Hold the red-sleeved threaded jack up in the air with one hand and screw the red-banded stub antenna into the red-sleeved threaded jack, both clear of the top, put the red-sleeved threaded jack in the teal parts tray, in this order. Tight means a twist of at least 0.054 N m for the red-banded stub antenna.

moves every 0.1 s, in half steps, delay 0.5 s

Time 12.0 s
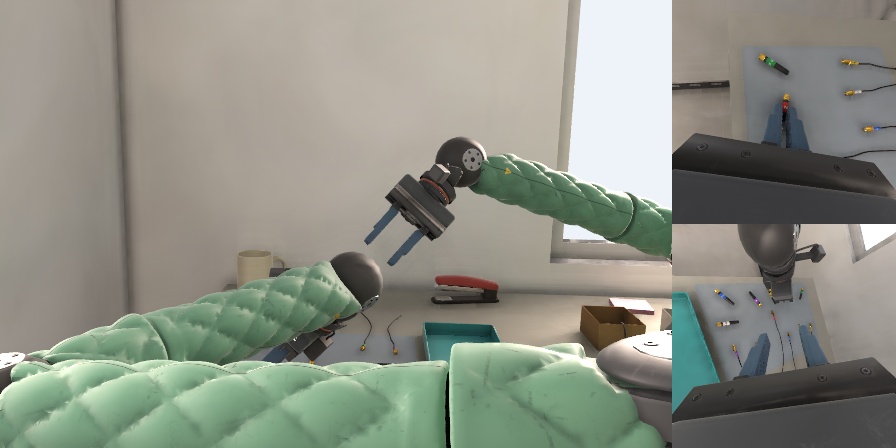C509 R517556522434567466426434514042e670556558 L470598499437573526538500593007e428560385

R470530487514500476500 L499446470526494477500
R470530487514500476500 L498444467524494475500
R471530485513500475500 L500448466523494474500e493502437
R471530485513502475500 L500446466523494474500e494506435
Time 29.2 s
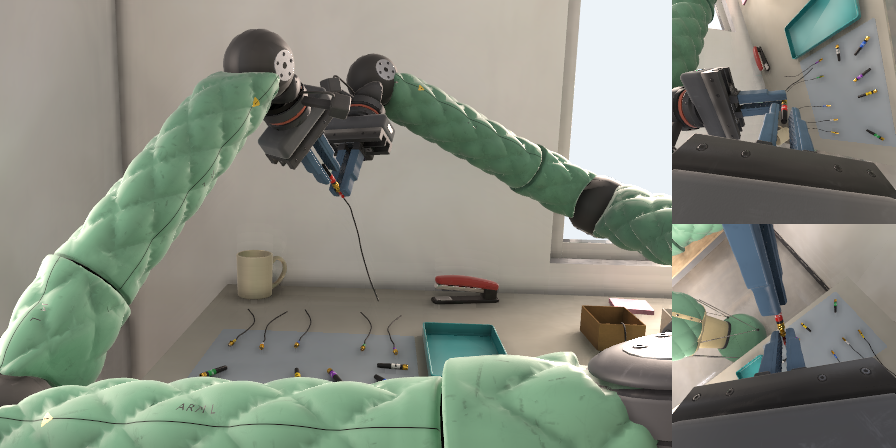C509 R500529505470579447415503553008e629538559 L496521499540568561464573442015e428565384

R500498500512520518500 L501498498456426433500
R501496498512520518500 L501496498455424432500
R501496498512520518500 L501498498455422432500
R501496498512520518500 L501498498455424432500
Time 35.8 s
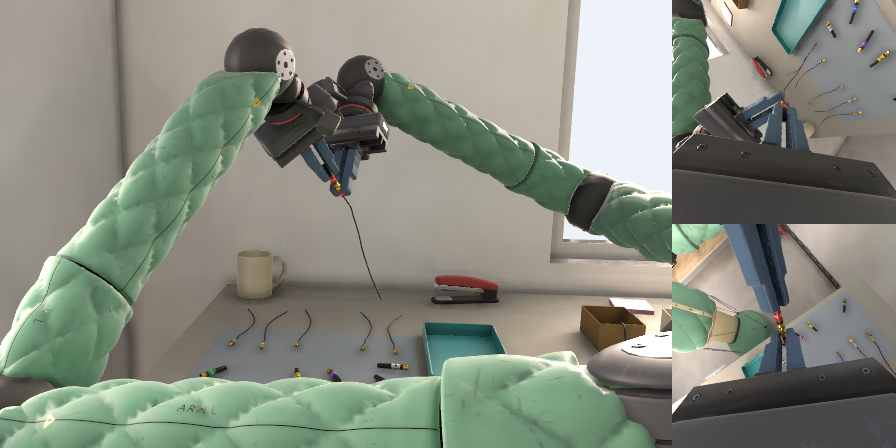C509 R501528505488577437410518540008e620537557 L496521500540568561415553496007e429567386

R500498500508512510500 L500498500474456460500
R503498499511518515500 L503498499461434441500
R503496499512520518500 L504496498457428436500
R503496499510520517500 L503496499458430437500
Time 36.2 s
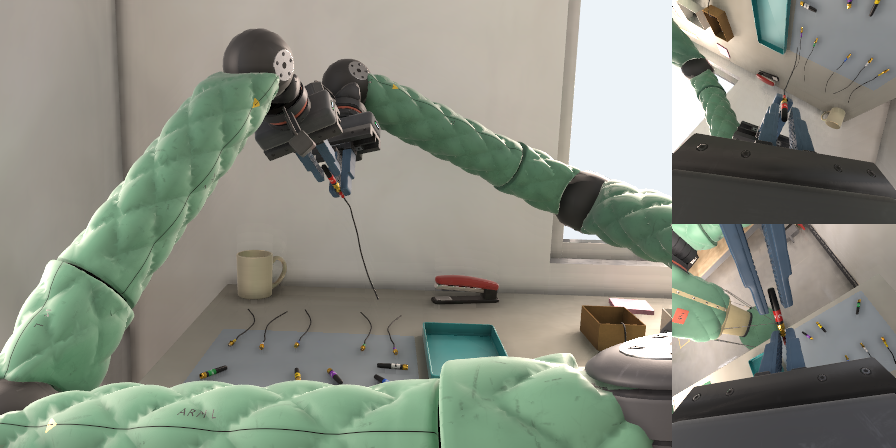C509 R501528505494576435409523535008e618537556 L497521499541568561409537519015e429568387

R501496498510520517500 L500498500458428437500
R500496500512520518500 L501498498456426433500
R500496500512518518500 L502496497458428434500
R502498501512520518500 L501496498457428436500
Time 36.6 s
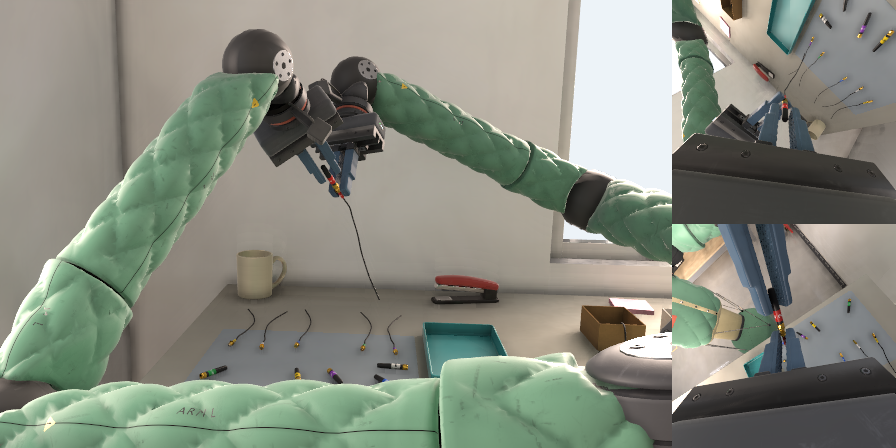C509 R500529505482578441411513544008e625536558 L497521499541568561426564478015e428566386

R503498499512520518500 L503496499457428436500
R503496499511520520500 L503498499458428434500
R501496498510518517500 L503498499458428437500
R500498500512518518500 L501498498456426433500
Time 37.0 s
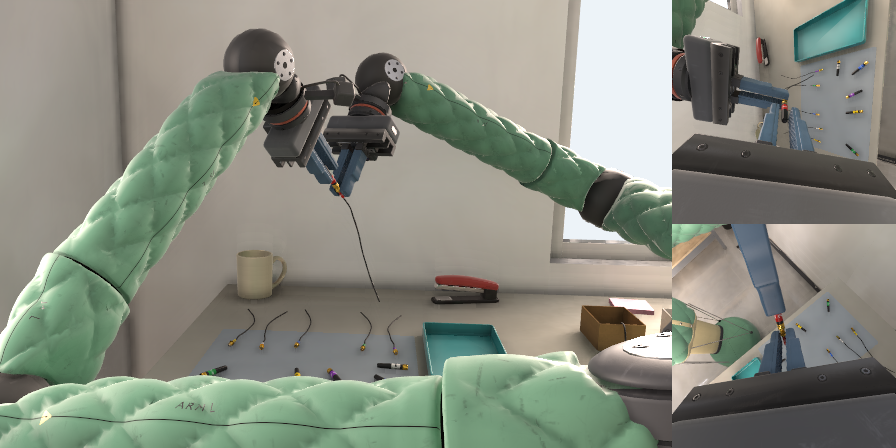C509 R500528505464580451418498557008e633535559 L496521499541568561487570430015e428565384

R501498498512520518500 L501496498458426434500
R501498498510520517500 L501498498458428437500
R501496498510518517500 L502496497457430436500
R500496500512518518500 L501496498457430436500e500504500
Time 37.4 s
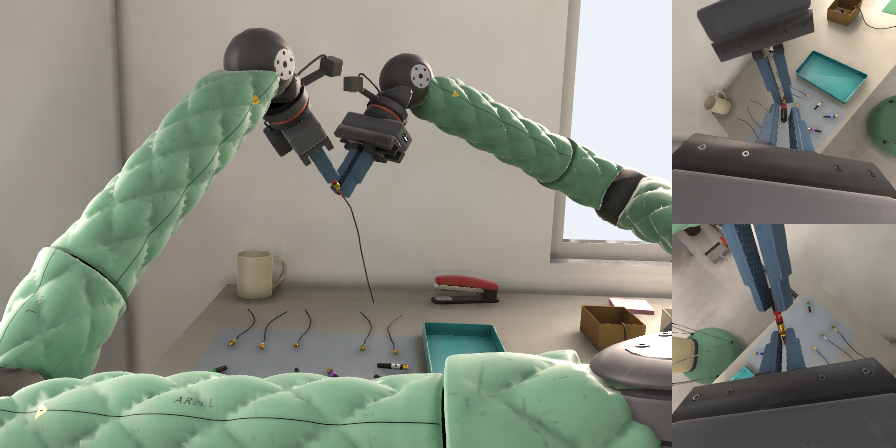C509 R500528505447577465429482568008e640535560 L497521500541568561555535424015e427563383

R500496500512520518500 L501496498458428437500
R501496498513520516500 L501498498458428437500
R501498498513520516500 L501496498458426434500
R501496498510520517500 L501498498457428436500
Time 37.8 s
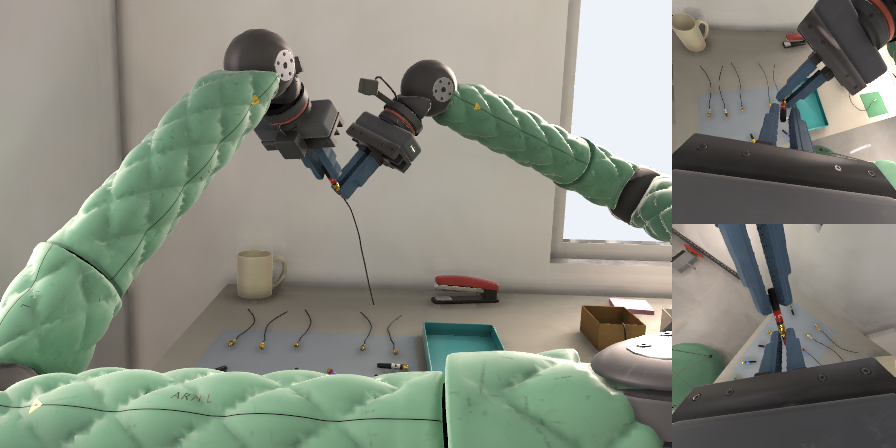C509 R500529506433572480443468575008e646534560 L497521500541568561591477465015e426561381

R502496501510518517500e504506501 L501498498457430436500
R502498501512518518500 L501496498458430437500
R501498498512520518500 L502496497457428436500
R501496498512520518500 L502496497457428436500
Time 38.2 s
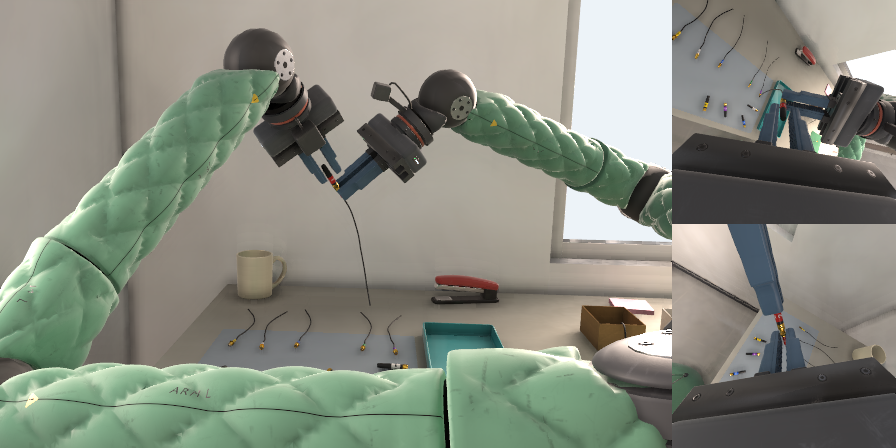C509 R500528506423563497459454579008e649533560 L496521500541568561570434527015e426559380

R501496498512520518500 L501498498458426434500
R501496498510516514500 L501498498467444450500
L501498498483474476500
hold
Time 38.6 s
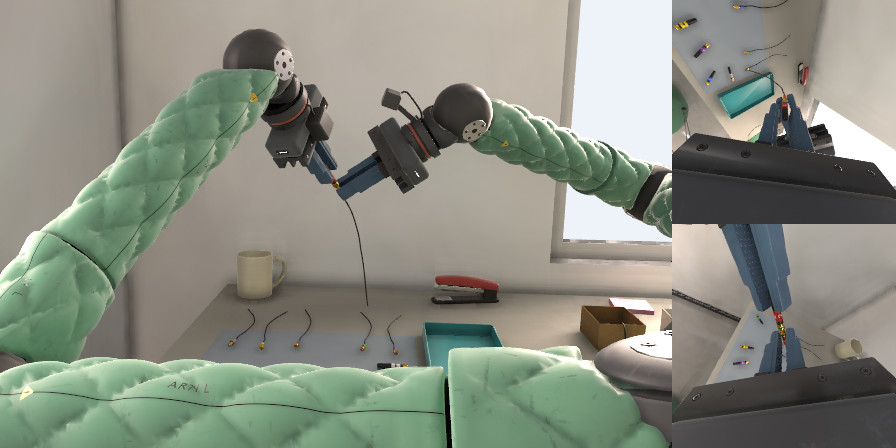C509 R500528506416552513477443579008e650534560 L496521500541568561508431572015e425557378

L503496499
hold
L506502502
L510512510
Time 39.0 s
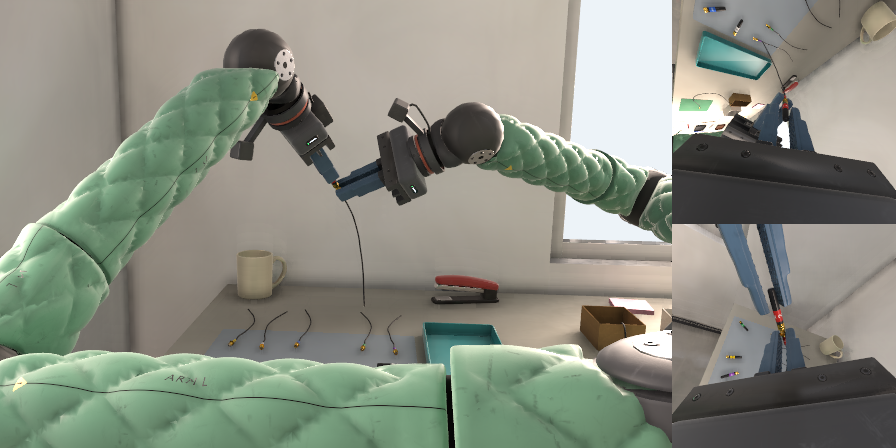C509 R500528506413541528494436576008e647536560 L496521499541568561450461577015e425555376

L511512512500500500494
L507506507
L503498499502500501495
hold
L504498498500500500497
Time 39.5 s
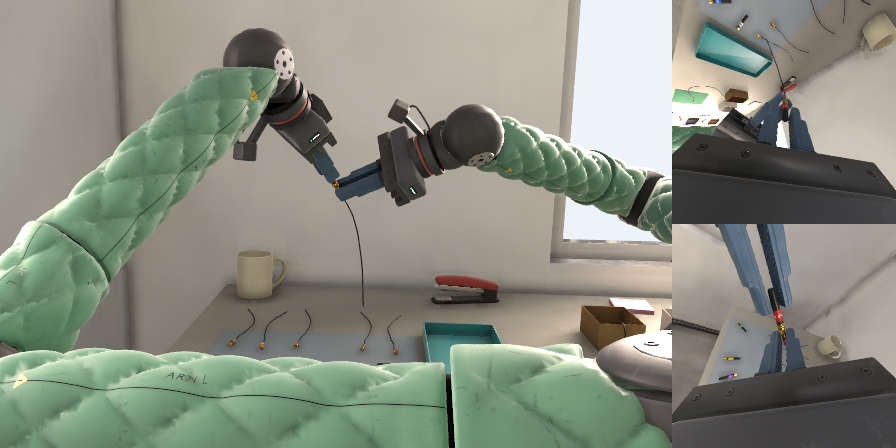C509 R500528506413541528494436576008e647536560 L497521500541568560449462577015e425555377

hold
R501498498498496496500 L503500499508516513497
R501498498494488488500 L501500498526546540500
R501496498490482486500e513492499 L502498497538566561500
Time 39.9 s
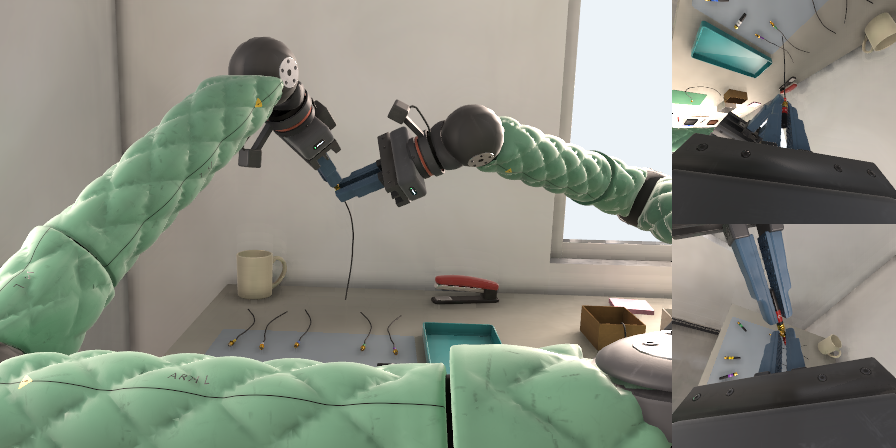C509 R500528506413542527493436576008e647536560 L498523502541568561449461577008e425556378

R501496498489480485500 L504498498542572566500
R502496497489480485500 L504498498540572565500
R499496497489482485500 L501498498540572565500
R499496497488482482500 L501498498542574566500
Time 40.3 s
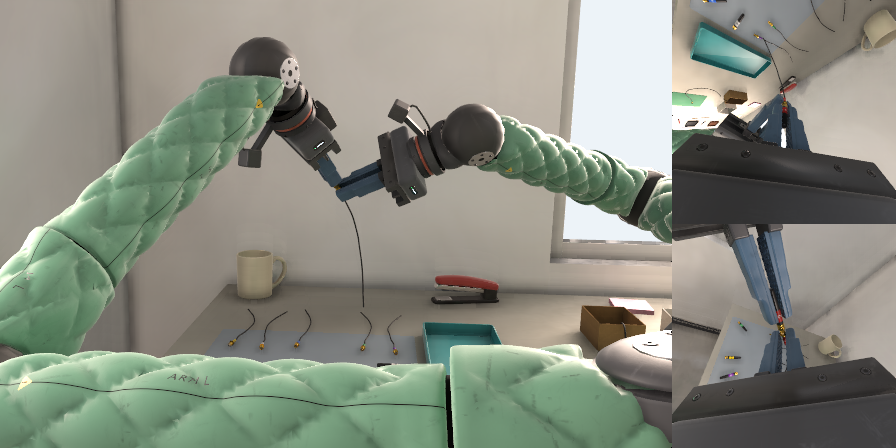C509 R500528506414544525490437577008e648535560 L498523502541568561459454579008e425557378

R502498497488480482500 L501498498543574564500
R502498497489480485500 L503498499542572563500
R501498496489482485500 L503496499542572563500
R501496496487482484500 L503496499542572563500
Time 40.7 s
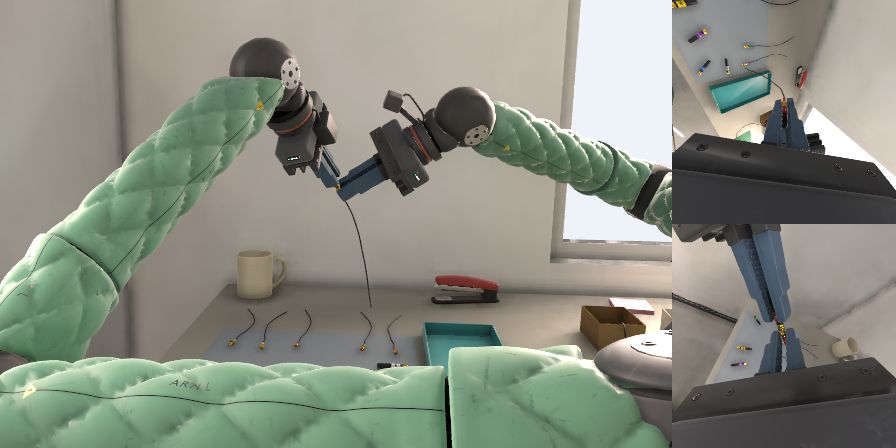C509 R500528506418556508471446579008e650532560 L498523502540568561529427562008e426559380

R501498496488480482500 L501496498545574565500
R501498496488480482500 L503496499543574564500
R501498496490482483500e471506499 L504496498543572564500
R501500496490480483500 L504498498543574564500
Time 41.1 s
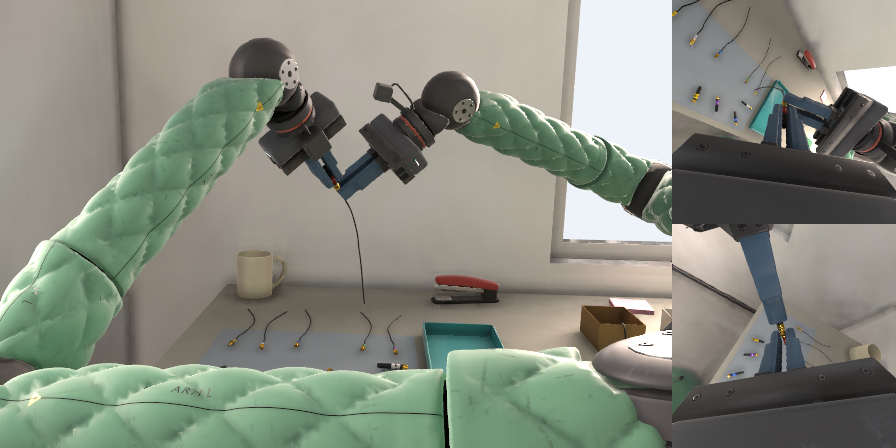C509 R500528506426566491453458578008e649532560 L498523502540568561583444508008e427561382

R499500494488480482500 L504498498543574564500
R499500497487482484500 L503496499543574564500
R499500497489482485500 L503498499543574564500
R501500496490480483500 L504498498543574564500
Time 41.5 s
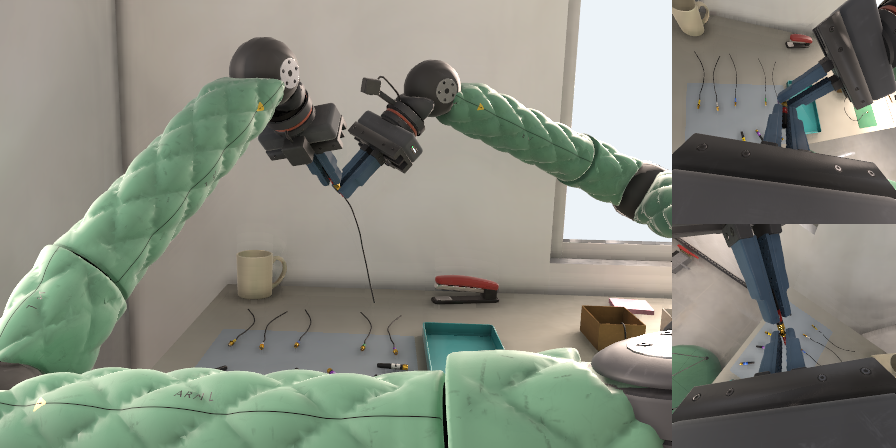C509 R500528506438574475438472573008e644532559 L498523502540569561586495449008e427563383

R501498496490480483500 L504496498542574563500
R501498496490482483500 L504496498542574563500
R501498498488482482500 L504496498543574564500
R499498497488482482500 L504496498543574564500
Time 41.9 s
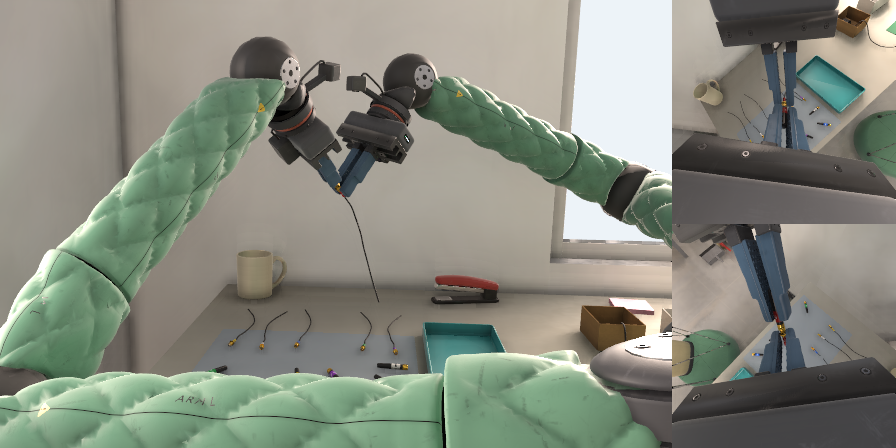C509 R500528506452578460425487565008e638534559 L498523502540568561536549421008e428565384

R501498498490482483500 L504496498542574563500
R501498498490482483500 L504498498542574563500
R501498498488482482500 L504498498542572563500
R502498497492484487500 L503498499532556549510
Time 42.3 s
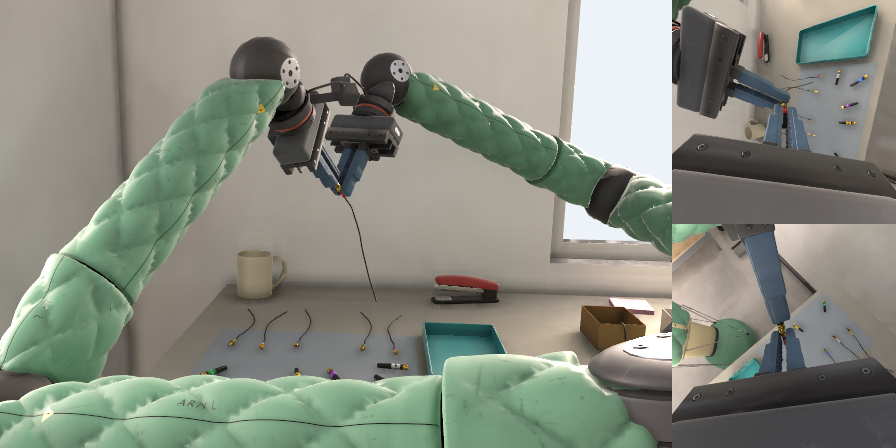C509 R501528505469579447415503553008e629534558 L498523502540568561465573441008e428566385

L503498499516528523507
hold
R503498499 L504496498502500501500
L501492496500500500504
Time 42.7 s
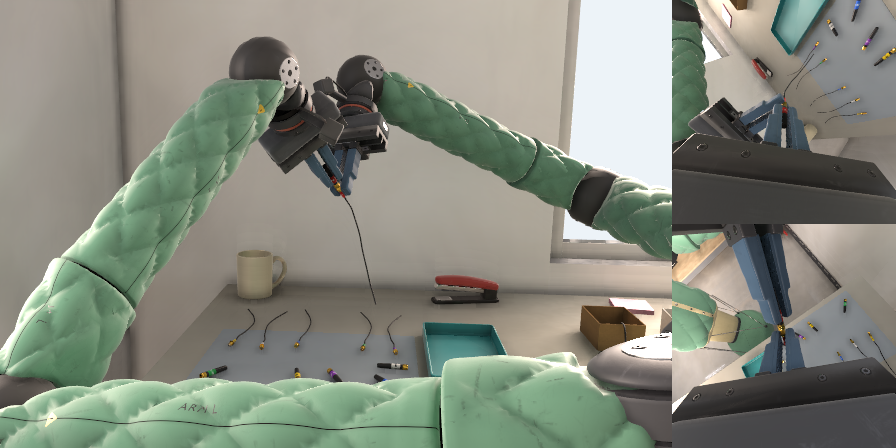C509 R501528505488577437410518540007e621535557 L498523502541568561415552498008e429567386

L495484487500500500500
L493482485
L497488491
R501496498498500499500
